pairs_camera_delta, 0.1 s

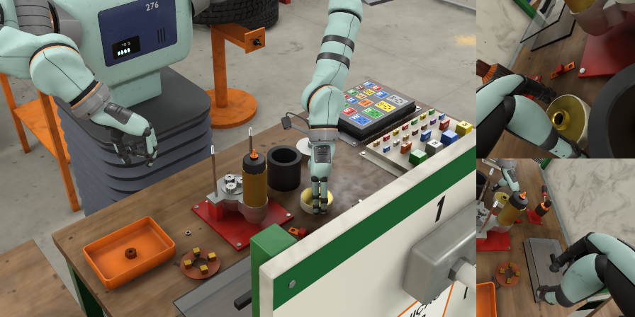R -167 3 911, 3 80 60, 98 9 -18, 14, tips 12 21 105, 13 58 105, 5 37 62. L 168 79 1172, 3 80 60, 2 -60 80, 81, tips 13 8 104, 18 -87 105, 4 -86 105. Base. Camera 795, -3 -80 -60

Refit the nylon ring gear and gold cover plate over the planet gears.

R: position x=+0 y=+0 z=+0 grip=+1 thumb thumb_x=+0 thumb_y=+0 thumb_z=+0 index index_x=+0 index_y=+0 index_z=+0 middle middle_x=+0 middle_y=+0 middle_z=-1 | L: position x=+1 y=+3 z=+2 rotation rx=-0.1 ry=+0.0 rz=+0.0 thumb thumb_x=+0 thumb_y=+0 thumb_z=+0 index index_x=+0 index_y=+0 index_z=+0 middle middle_x=+0 middle_y=+0 middle_z=+0 | base forward=+0 left=+0 turn_left=+0.0
